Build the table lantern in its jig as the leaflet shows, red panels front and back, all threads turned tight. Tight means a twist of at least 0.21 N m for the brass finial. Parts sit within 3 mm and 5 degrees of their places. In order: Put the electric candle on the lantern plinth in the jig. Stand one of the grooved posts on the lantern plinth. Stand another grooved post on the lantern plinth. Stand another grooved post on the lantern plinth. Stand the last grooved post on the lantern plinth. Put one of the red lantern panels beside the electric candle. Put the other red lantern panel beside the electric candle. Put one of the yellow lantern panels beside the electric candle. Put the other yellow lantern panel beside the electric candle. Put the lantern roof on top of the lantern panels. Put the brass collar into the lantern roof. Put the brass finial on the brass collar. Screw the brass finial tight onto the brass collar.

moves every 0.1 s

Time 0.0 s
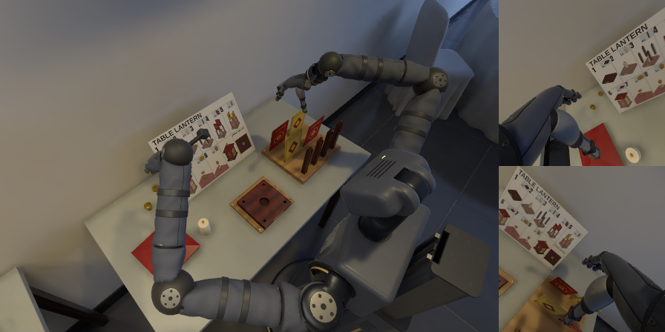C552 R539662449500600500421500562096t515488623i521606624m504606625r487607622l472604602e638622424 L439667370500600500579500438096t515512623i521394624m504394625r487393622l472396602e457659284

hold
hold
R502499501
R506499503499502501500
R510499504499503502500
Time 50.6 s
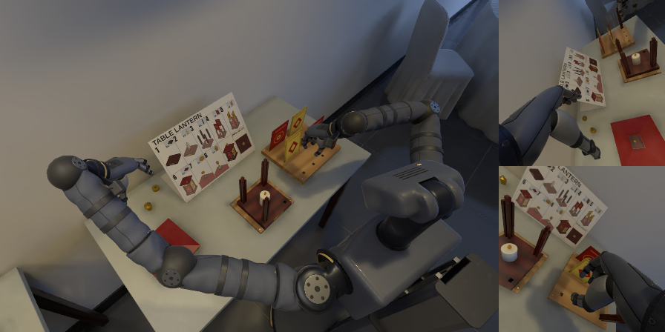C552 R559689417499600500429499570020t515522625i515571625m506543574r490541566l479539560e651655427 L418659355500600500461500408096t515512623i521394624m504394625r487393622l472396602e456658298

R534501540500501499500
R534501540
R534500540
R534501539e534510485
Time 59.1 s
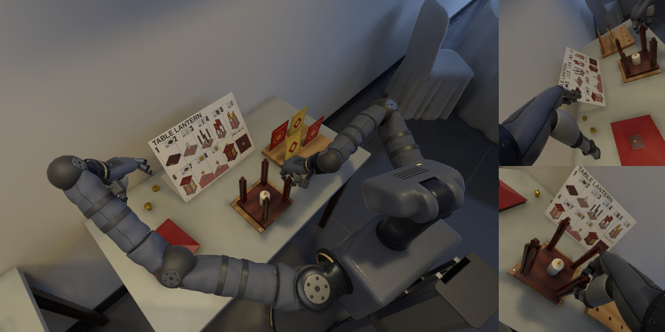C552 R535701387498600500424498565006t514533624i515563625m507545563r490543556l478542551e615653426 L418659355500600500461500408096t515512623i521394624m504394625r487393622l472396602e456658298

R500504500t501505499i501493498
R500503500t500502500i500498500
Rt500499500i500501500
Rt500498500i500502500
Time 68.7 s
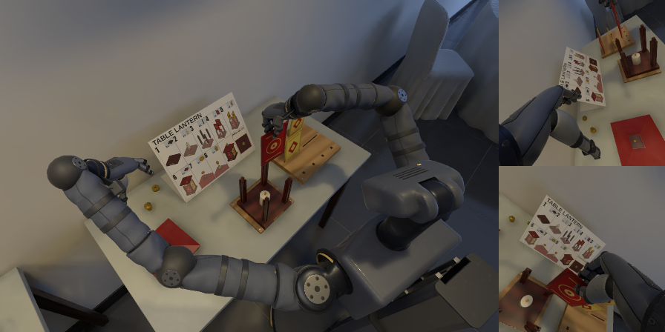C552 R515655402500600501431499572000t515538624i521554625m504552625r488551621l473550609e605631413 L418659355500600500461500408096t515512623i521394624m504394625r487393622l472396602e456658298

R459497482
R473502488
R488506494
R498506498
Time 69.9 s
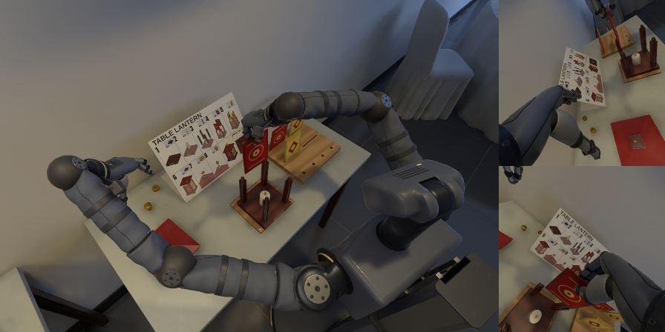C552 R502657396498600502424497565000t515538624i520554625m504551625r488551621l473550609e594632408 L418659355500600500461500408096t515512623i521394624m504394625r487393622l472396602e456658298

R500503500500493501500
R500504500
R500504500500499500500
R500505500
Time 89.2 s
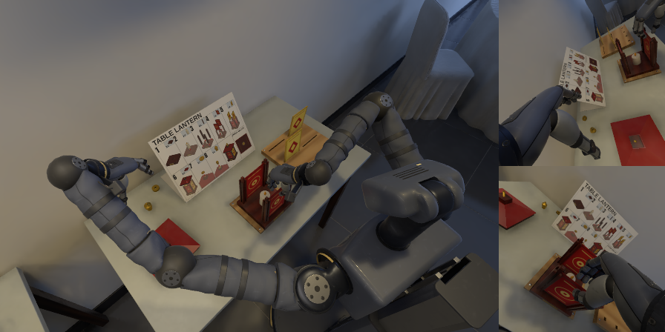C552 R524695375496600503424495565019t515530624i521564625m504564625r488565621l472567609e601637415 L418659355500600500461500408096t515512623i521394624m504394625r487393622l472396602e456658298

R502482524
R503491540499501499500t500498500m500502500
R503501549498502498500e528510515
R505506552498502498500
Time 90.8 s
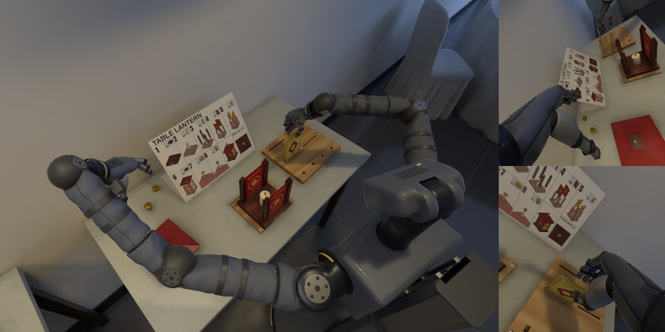C552 R545699448503600496429505571024t515527624i521566625m504566625r488567621l473569609e642656429 L419659355500600500461500408096t515512623i521394624m504394625r487393622l472396602e456658298

R502500505
hold
hold
R500500499
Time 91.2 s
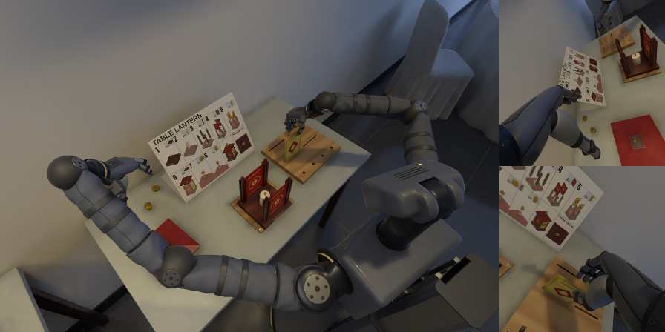C552 R546699449503600496430505571024t515527624i521566625m504566625r488567621l473569609e643656429 L418659355500600500461500408096t515512623i521394624m504394625r487393622l472396602e456658298

R500503499500501499500t500501500r500497500l500497500
R500509499t501506499i500498500m500498500
R500515499499501499500t500501500i500501500m500499500
R500520500t500504500i500498500m500499500r500499500e499504501
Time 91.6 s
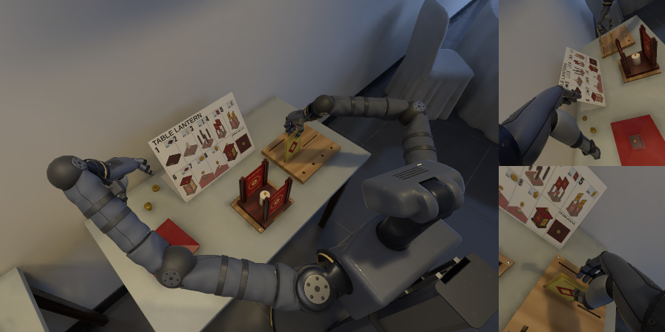C552 R546703449504600496431506572020t515530624i521565625m504565625r488564621l473566609e642658429 L418659355500600500461500408096t515512623i521394624m504394625r487393622l472396602e456658298

R501520500t500500501i500497500m500497500r500497500l500497500
R501514499t500503500i500496500m500495500r500496500l500495500
R501508499t500504500i500496500m500495500r500495500
Ri500496500m500495500r500495500l500495500
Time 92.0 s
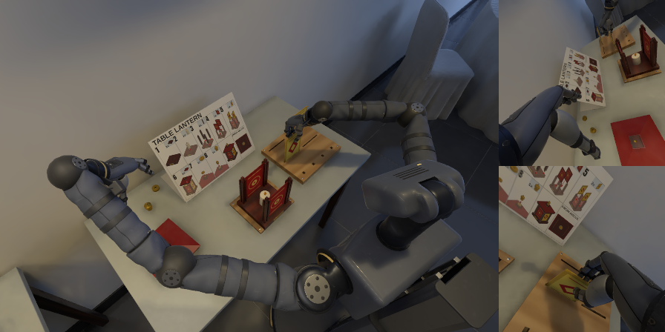C552 R546709449504600495431506572013t515533624i521562625m504561625r488560621l473562609e642659429 L418659355500600500461500408096t515512623i521394624m504394625r487393622l472396602e456658298

Rt500504500i500496500m500495500r500495500l500495500
Rt500503500i500496500m500495500r500495500l500495500
R500500500t500504500i500495500m500495500r500495500l500495500
Rt499504500i500495500m500495500r500496500l500496500
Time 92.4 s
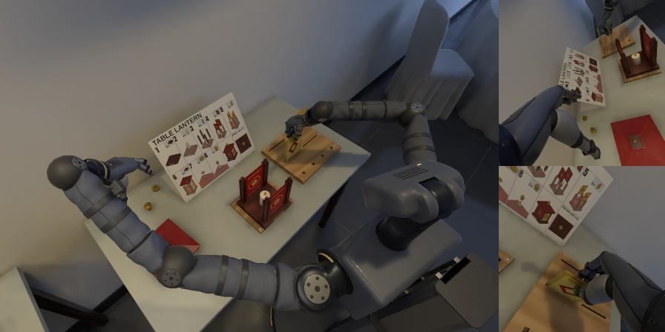C552 R546709449504600495431506572004t516537624i521556625m504555626r487554622l473555609e642659429 L418659355500600500461500408096t515512623i521394624m504394625r487393622l472396602e456658298

Rt499499500i500495500m500496500r500500499
Rt500502499i500499499m500499499r500499500l500497500
Rt501508498i500498499m500499499r500499500l500497500
Rt501513496i500497498m500498498r500499500
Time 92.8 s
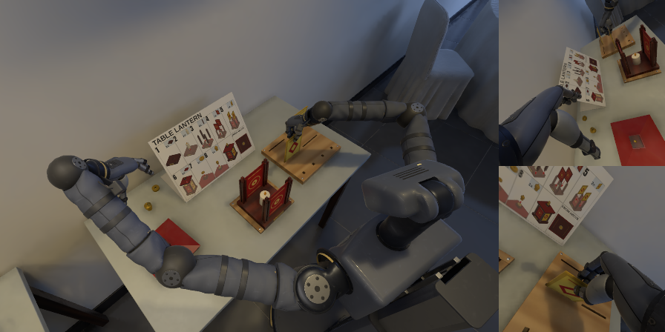C552 R546709449504600495431506572001t515537625i521553625m504553626r487553622l472551609e642659429 L418659355500600500461500408096t515512623i521394624m504394625r487393622l472396602e456658298

Rr500498499l500499500
Rm501497499
hold
R500494500l501498499
R499485500
R499472501500498500500
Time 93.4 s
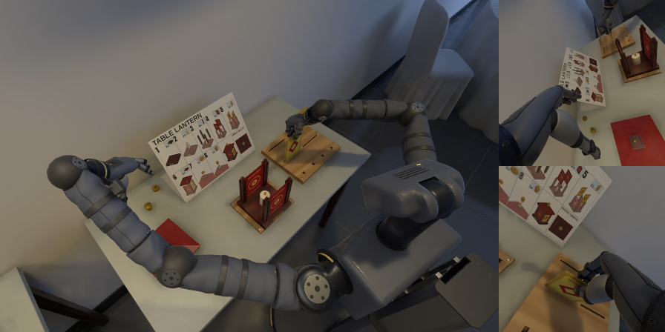C552 R546707449504600495430506571000t515538624i521553625m504553626r487553622l472551609e642658429 L418659355500600500461500408096t515512623i521394624m504394625r487393622l472396602e456658298

R499461501501494500500
R498453496501491500500
R495450490500488500500i499494498l500501500e495480495
R492455484500486500500e493481495
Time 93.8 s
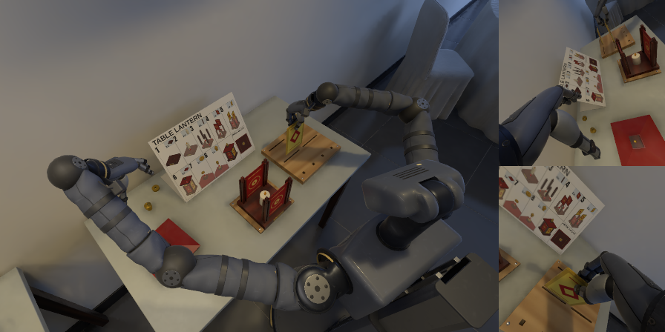C552 R545688447505600497422506562000t516539624i521554625m504553626r487552621l473550609e641652427 L418659355500600500461500408096t515512623i521394624m504394625r487393622l472396602e456658298

R489465480500484501500e492488497
R488474478500483501500e491492498
R488477477500482501500
R486477473500481501500
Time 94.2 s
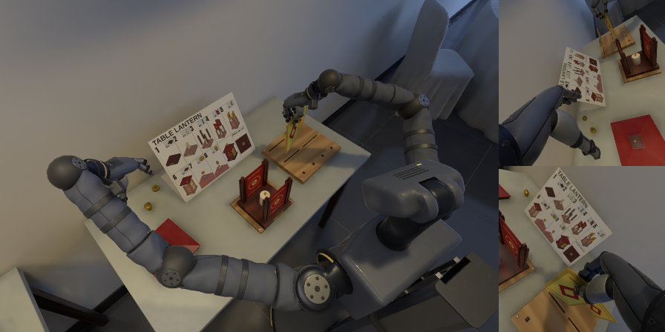C552 R540675438504600498408505540000t516539624i521554625m504553626r487552621l473551609e637647426 L418659355500600500461500408096t515512623i521394624m504394625r487393622l472396602e456658298

R484478470500481501500
R483479468500481500500
R483479467500481500500
R482481467500481501500
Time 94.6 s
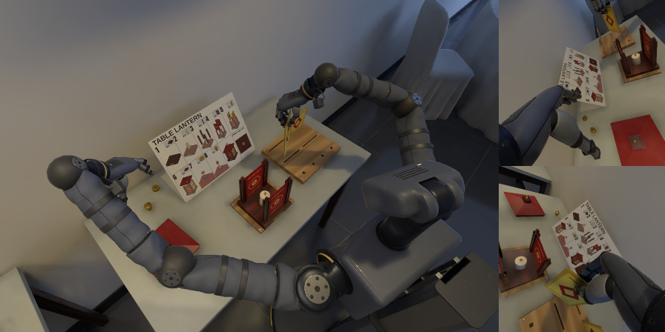C552 R532665424504600500401504512000t516539624i521554625m504553626r487552621l473551609e629645425 L418659355500600500461500408096t515512623i521394624m504394625r487393622l472396602e456658298

R482483467500481501500e478493495
R482485466500481501500e476493494
R481485464500481501500e474494493
R480488462499481501500e471495492
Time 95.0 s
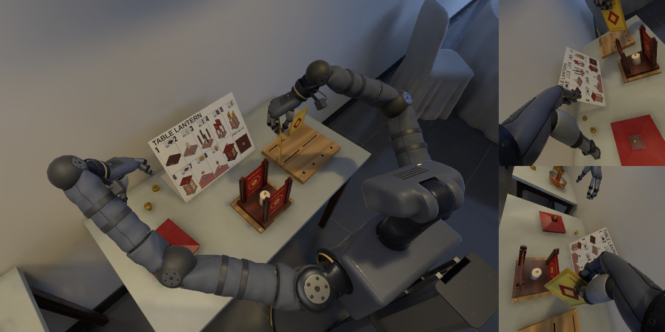C552 R525659411503600501401503487000t516539624i521554625m504553626r487552621l473551609e618642423 L418659355500600500461500408096t515512623i521394624m504394625r487393622l472396602e456658298

R480490462499481501500
R480493462499481501500t500509497m500496498
R480495462500481501500
R481497464500481501500
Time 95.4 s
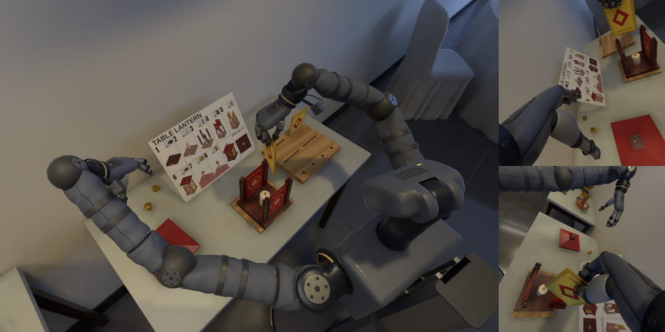C552 R515655393501600501411502455000t516539624i521554625m504552625r487551621l473551609e604641419 L418659355500600500461500408096t515512623i521394624m504394625r487393622l472396602e456658298

R483498468499482500500
R484498471499483500500
R485499472500485501500e476499485
R488502477500490501500e483499489
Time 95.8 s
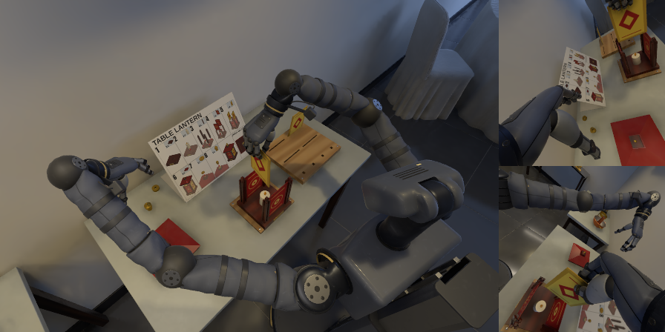C552 R508654381501600501423501436000t516539624i521554625m504552625r487551621l473551609e592642412 L418659355500600500461500408096t515512623i521394624m504394625r487393622l472396602e456658298

R493506485500495501500e490502495
R497507493499498500500e496504499
R500504498499499500500
hold
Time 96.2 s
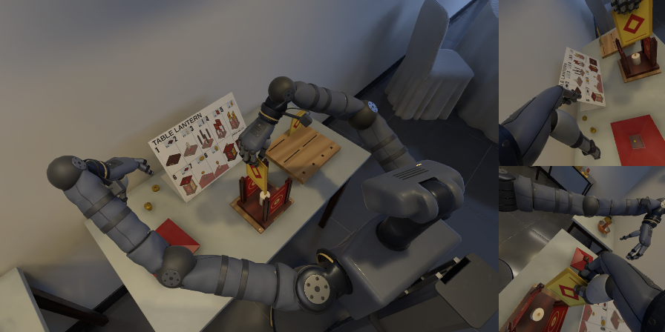C552 R505656375500600500429500430000t516539624i521554625m504552625r487551621l473551609e589643411 L418659355500600500461500408096t515512623i521394624m504394625r487393622l472396602e456658298

hold
hold
R500500501500498501500
R500502501499495501500
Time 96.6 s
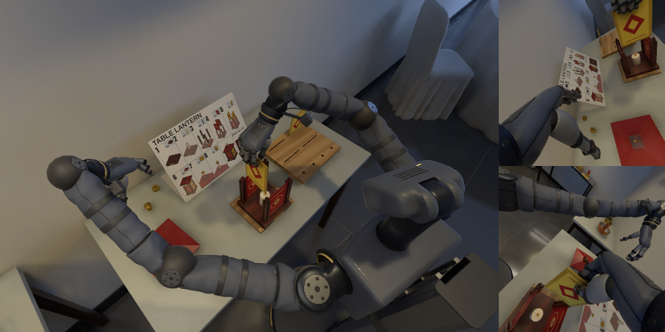C552 R505656375499600500430499428000t516539624i521554625m504552625r487551621l473551609e589643411 L418659355500600500461500408096t515512623i521394624m504394625r487393622l472396602e456658298

R500503501498493502500
R499503500498493502500
R500503500499494501500
R500504500
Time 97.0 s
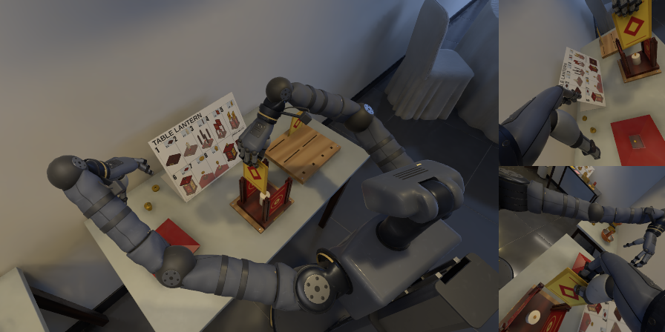C552 R505658375497600497437496422000t516539624i521554625m504552625r487551621l473551609e587646412 L418659355500600500461500408096t515512623i521394624m504394625r487393622l472396602e456658298

R500504500
R501505500
R501505500
R500505500
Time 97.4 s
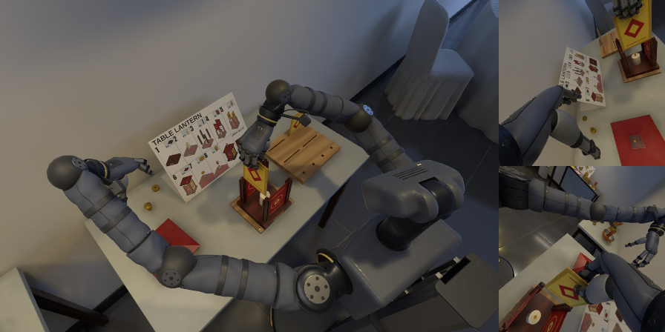C552 R505660375497600498438496422000t516539624i521554625m504552625r487551621l473551609e588648413 L418659355500600500461500408096t515512623i521394624m504394625r487393622l472396602e456658298

R500505500
R500505500
R501504500
hold
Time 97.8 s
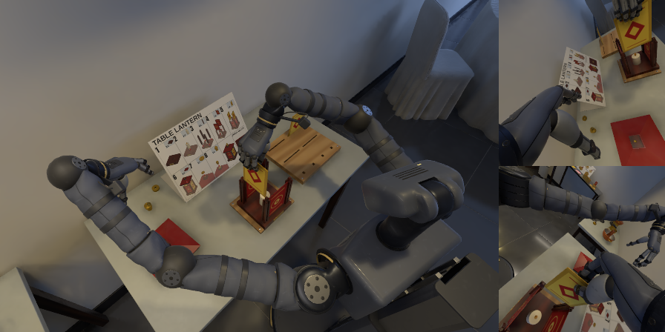C552 R505662375497600498437496422000t516539624i521554625m504552625r487551621l473551609e588649413 L418659355500600500461500408096t515512623i521394624m504394625r487393622l472396602e456658298

hold
hold
R500500500
R500502500499499501500i500495498
R500505500
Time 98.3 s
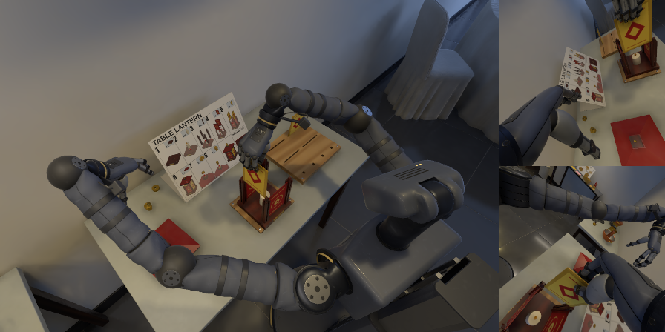C552 R505663375497600497438495422000t516539624i521554625m504552625r487551621l473551609e588650414 L418659355500600500461500408096t515512623i521394624m504394625r487393622l472396602e456658298

R500505500
R500505500
R500505499
R500504499
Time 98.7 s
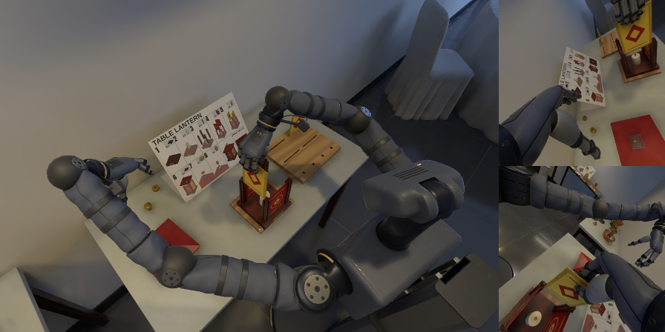C552 R505665375497600497438495422000t516539624i521554625m504552625r487551621l473551609e588651414 L418659355500600500461500408096t515512623i521394624m504394625r487393622l472396602e456658298

hold
hold
hold
R501506500
R501513501
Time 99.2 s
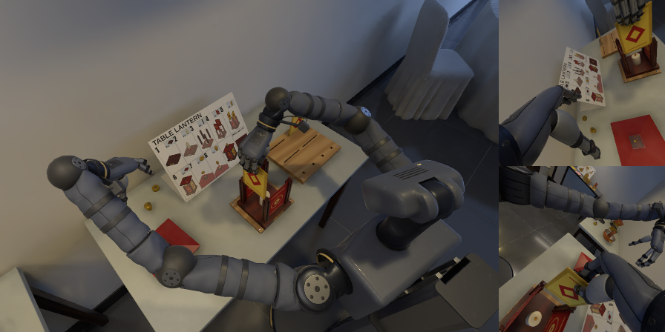C552 R505666375497600497438495422000t516539624i521554625m504552625r487551621l473551609e588652415 L418659355500600500461500408096t515512623i521394624m504394625r487393622l472396602e456658298

R501517501500501500500e503506505
R501519500e506507506
R501521500
R500524500
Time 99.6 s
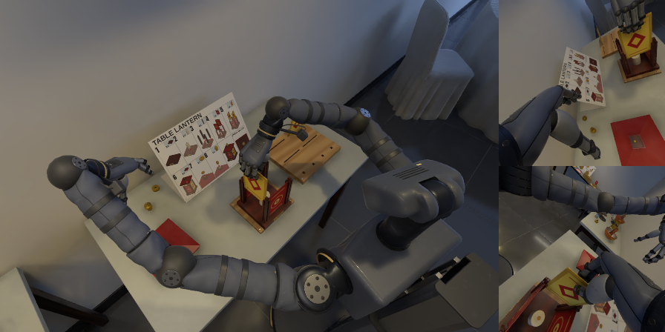C552 R505675375497600497437495422000t516539624i521554625m504552625r487551621l473551609e590656417 L418659355500600500461500408096t515512623i521394624m504394625r487393622l472396602e456658298

R500527500
R500529500
R500529500
R501529500e505514505
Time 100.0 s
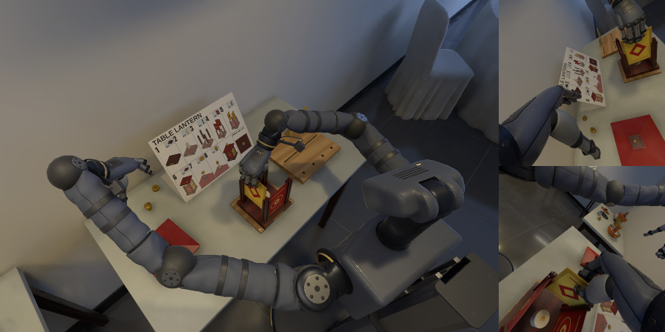C552 R505687375497600497437495422000t516539624i521554625m504552625r487551621l473551609e591664420 L418659355500600500461500408096t515512623i521394624m504394625r487393622l472396602e456658298

R501529500
R500527500
R500522500
R500515500
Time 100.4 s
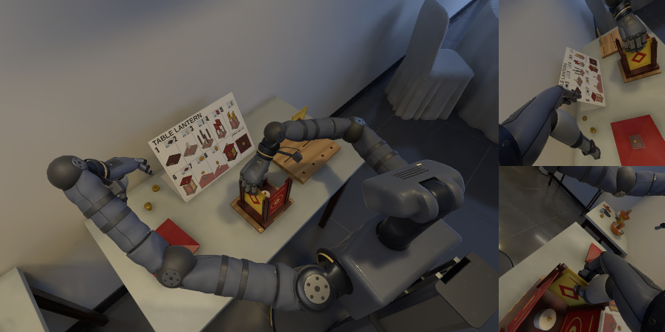C552 R505699375497600497438495422000t516539624i521554625m504552625r487551621l473551609e592670421 L418659355500600500461500408096t515512623i521394624m504394625r487393622l472396602e456658298

R501510500
R501508500
R500507500
R500506500
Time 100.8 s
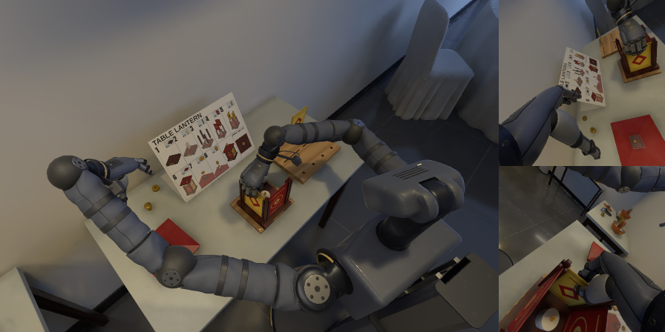C552 R505703375497600497437495422000t516539624i521554625m504552625r487551621l473551609e593672421 L418659355500600500461500408096t515512623i521394624m504394625r487393622l472396602e456658298

hold
Ri499496499r501498499
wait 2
R500502500t500505499i500498499m500498499r500499500
Rt500499500i501500500m500499500r499500500
Rt500499500i500502500m500502500r500502500l500502500
